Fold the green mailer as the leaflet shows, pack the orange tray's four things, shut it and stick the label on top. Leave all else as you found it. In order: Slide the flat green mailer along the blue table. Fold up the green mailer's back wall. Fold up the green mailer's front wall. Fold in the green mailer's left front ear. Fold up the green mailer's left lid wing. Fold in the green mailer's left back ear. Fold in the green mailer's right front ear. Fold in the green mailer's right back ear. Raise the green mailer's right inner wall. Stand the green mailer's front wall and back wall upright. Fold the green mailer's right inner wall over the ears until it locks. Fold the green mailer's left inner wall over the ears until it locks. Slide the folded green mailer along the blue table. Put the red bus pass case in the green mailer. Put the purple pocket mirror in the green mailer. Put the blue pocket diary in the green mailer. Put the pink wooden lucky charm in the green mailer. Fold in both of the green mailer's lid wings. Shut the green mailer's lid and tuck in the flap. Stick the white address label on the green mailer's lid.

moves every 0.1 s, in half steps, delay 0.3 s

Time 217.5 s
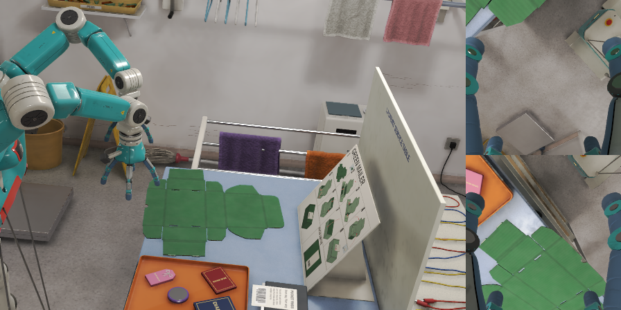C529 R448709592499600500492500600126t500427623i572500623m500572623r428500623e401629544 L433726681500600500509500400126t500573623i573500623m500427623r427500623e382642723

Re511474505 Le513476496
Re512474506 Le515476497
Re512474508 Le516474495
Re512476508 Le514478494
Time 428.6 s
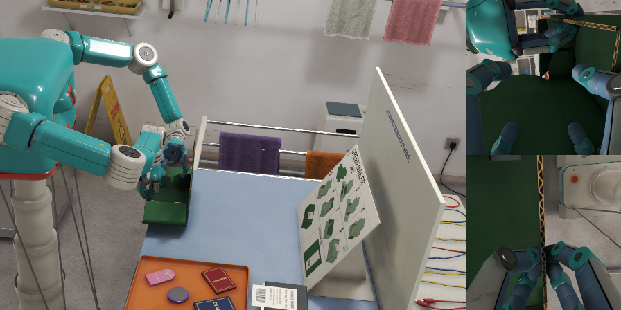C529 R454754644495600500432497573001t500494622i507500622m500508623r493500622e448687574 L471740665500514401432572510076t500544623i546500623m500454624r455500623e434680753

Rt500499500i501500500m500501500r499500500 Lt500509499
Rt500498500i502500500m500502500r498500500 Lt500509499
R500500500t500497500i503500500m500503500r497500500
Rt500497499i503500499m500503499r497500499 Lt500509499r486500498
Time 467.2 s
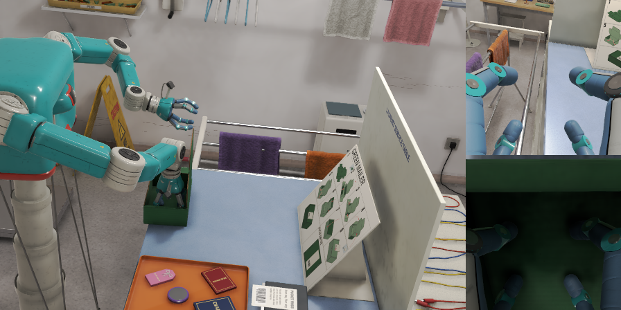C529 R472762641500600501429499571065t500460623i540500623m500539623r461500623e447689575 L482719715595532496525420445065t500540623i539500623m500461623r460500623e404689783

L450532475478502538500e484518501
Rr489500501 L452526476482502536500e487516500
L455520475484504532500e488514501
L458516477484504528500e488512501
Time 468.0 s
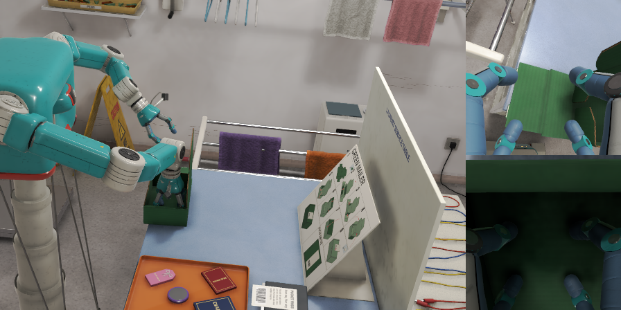C529 R472762641500600501429499571065t500460623i540500623m500539623r461500623e447689575 L460732704567571479563430466065t500540623i539500623m500461623r460500623e398696783

L487502491495502511500
L493500496
Rr489500501 L498498499499500502500
L502500501
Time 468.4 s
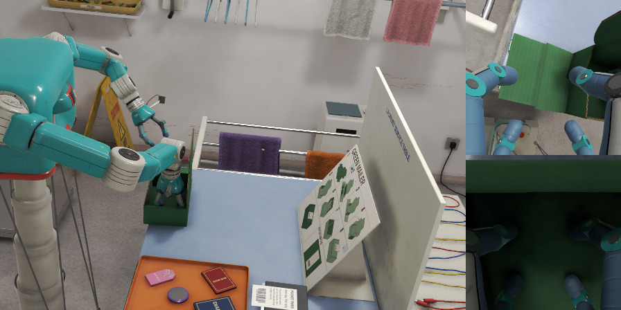C529 R472762641500600501429499571066t500460623i540500623m500540623r461500623e447689575 L455733701559576474569435467065t500540623i539500623m500461623r460500623e397697783

Rm500511502r489500501
hold
hold
L503512499
R496526498 L502528501
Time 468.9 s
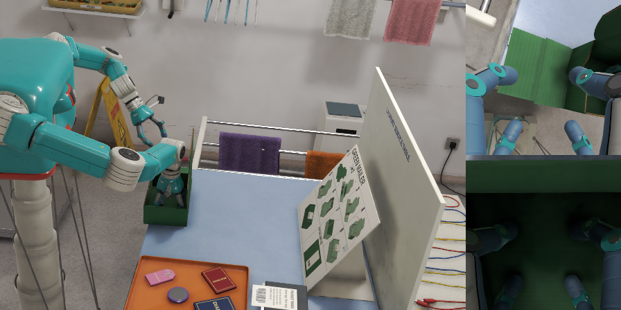C529 R472762641500600501429499571066t500460623i540500623m500540623r459500623e447689575 L454733701558577473569436467065t500540623i539500623m500461623r460500623e397697783

Rr491500501 L502554501
Rr492500501 L504578502500502500500
L504586500e472544488
L506582501e474544485
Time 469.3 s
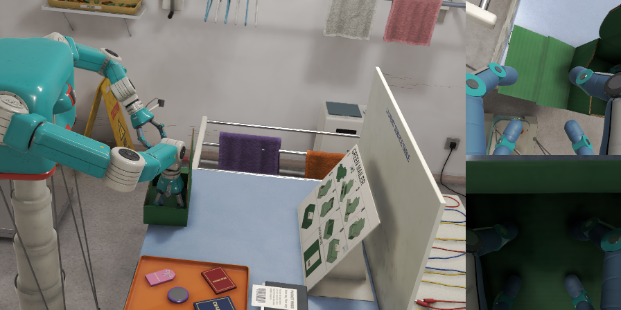C529 R472762641500600501430499571066t500460623i540500623m500540623r458500623e447689575 L454740701558577473569436468065t500540623i539500623m500461623r460500623e395700782

R496528498r493500501 L511570501
L520554501
Rr494500501 L529532501496500500500
L537510503494498499500
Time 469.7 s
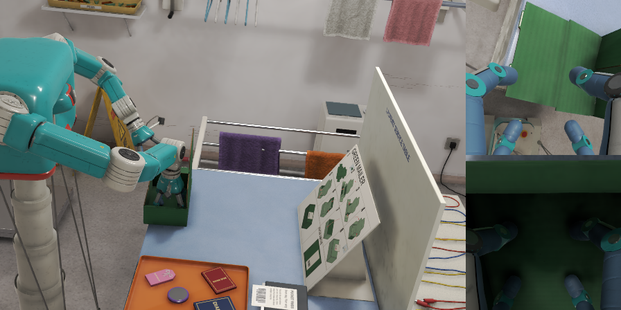C529 R472762641500600501429499571066t500460623i540500623m500540623r458500623e447689575 L456757701558577473569436467065t500540623i539500623m500461623r460500623e391708779

L533488506484494496500
Rr495500501 L524472510473490495500
Rr495500502 L513462513462488496500
L507454513453488496500
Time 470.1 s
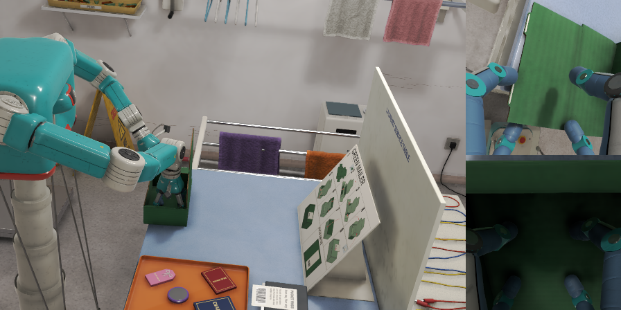C529 R472762641500600501429499571066t500460623i540500623m500540623r458500623e447689575 L462760701560574469569433472065t500540623i539500623m500461623r460500623e391709778

Rr496500502 L506454510450488502500
Rm500511501 L509458509450492506500
L512464504451496513500
Rr497500501 L512466499452496520500m500502500e511460519
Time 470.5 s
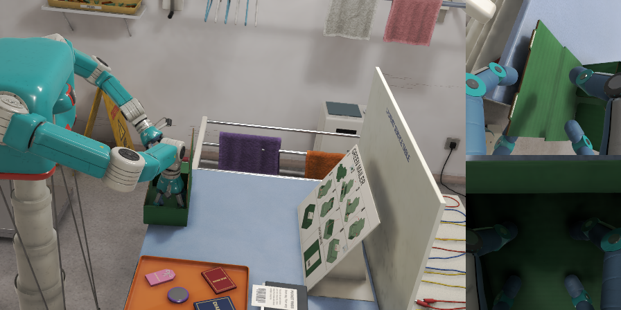C529 R472762641500600501429499571066t500460623i540500623m500540623r459500624e447689575 L464751703564561453569428501067t500540623i539500623m500459623r460500623e384706783

L514468494453496526500e528450516
Rm500511501 L513472488457498527500m500503499e547434513
Rr498500501 L512478490466498528500m500504499e555430507
L510486489475498523500
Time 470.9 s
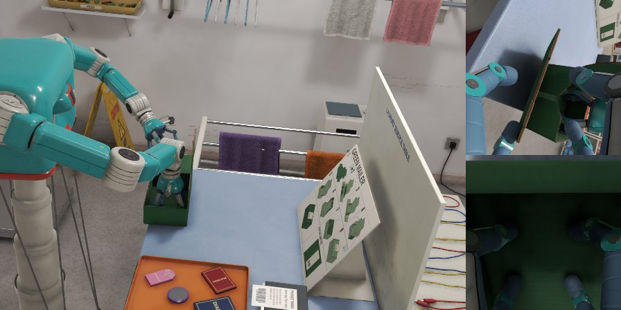C529 R472762641500600501429499571066t500460623i540500623m500540623r459500624e447689575 L465744703559549435577443527068t500540623i539500623m500458623r460500623e386698787

L508490488480498521500m500504500
L509490491480498521500
Rr499500501 L511490488477494528500
L507490481474492538500
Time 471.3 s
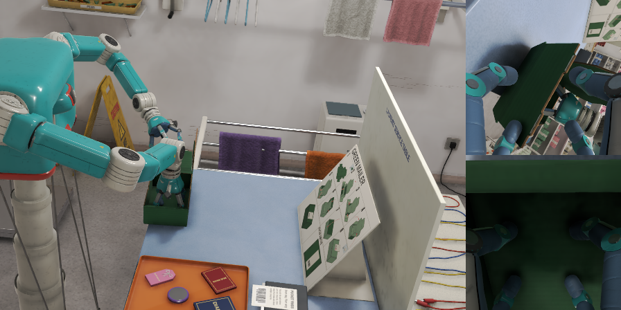C529 R472762641500600501429500571066t500460623i540500623m500540623r459500623e447689575 L467740700551544426585465538066t500540623i539500623m500461623r460500623e398683788

L505496476473490545500
L507498472476490546500m500499500
Rr500500501 L506504470480490548500m500498500
L506508470484490550500
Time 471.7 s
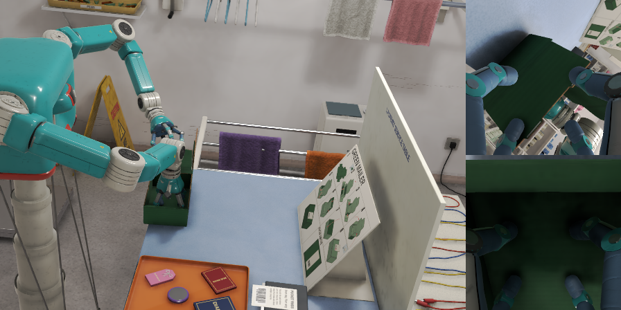C529 R472762641500600501429499571067t500460623i540500623m500540623r459500623e447689575 L468739696544542421588495547063t500540623i539500623m500463623r460500623e411668782

Rm500510501 L508510471488496550500m500497500e563454438
L512510472494504546500e574446416
R497528496i497500501r501500500 L516510472503514542500m500497501e571446404
L515510474508522538500e560462405
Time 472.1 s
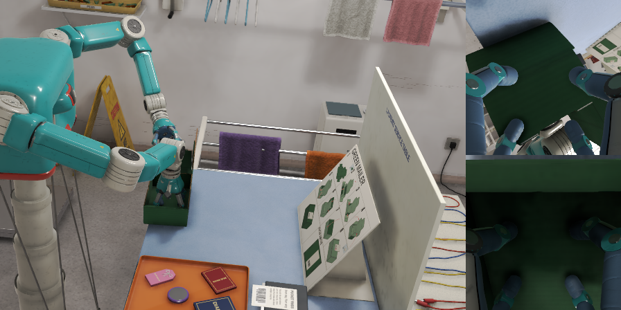C529 R472762641500600501429500571067t500460623i540500623m500540623r459500623e447689575 L468740690533546418581532550064t500540623i539500623m500462623r460500623e423661772

L512508481509520531500e539478428
Rm500509502 L511504488507514522500e523494455
Ri496500501m500508502r501500501 L505502494504508511500
Rr502500501
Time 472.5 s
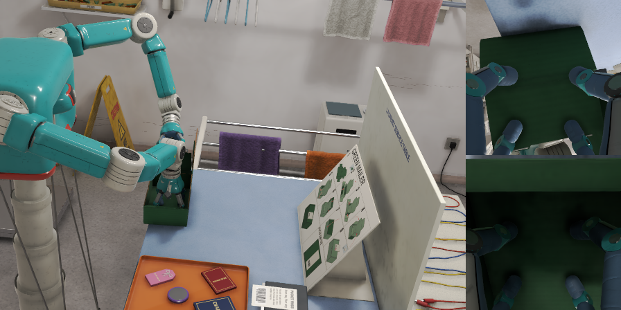C529 R472762641500600501429499571067t500460623i540500623m500541623r459500623e447689575 L470743684508555417575551541067t500540623i539500623m500460623r460500623e435652754

hold
hold
L501502494501498503500
Rm500507502 L503506486500498504500m500500499e501508498
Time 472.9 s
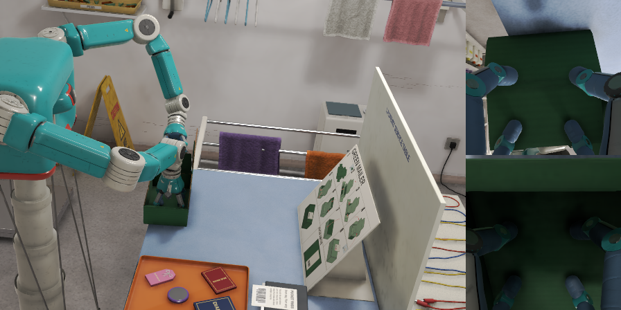C529 R472762641499600501429499571067t500460623i540500623m500541623r459500623e447689575 L471743684502557418575554539067t500540623i539500623m500459624r460500623e437652751

Rr503500501 L504508475504500506500e507516490
Ri495500501 L503512468507500508500m500501499e508512484
L504514462513498505500m500501500e512502472
L504516462521498504500e515490456
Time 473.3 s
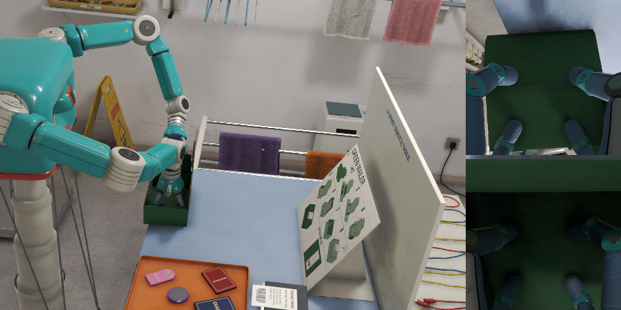C529 R472762641499600501429499571067t500460623i540500623m500541623r459500623e447689575 L471744681501558418573556540066t500540623i539500623m500460623r460500623e437653750

Rm500506501 L504514466528500503500r500500501e518474437
Rr504500500 L503514472533500501500m500500501e517460423
L504512479538500499500e513454412
L503512486540500500500e508456405
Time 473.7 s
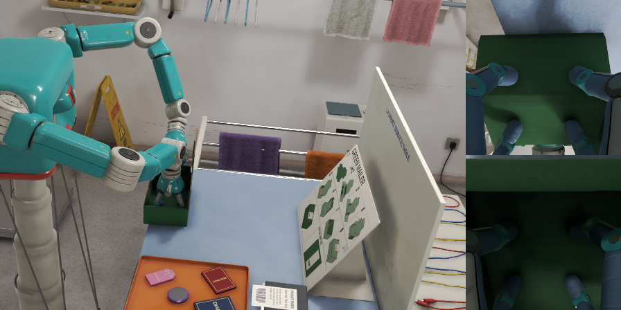C529 R472762641500600501429499571067t500460623i540500623m500541623r459500623e447689575 L471747674499569427571552548065t500540623i539500623m500461623r461500623e440651741

Rm500505501 L503512490541500498500e501458395
L502510492543500499500e495464394
Ri494500500 L502510492543500499500e492476406
Rr505500500 L503510495538498499500e491490428
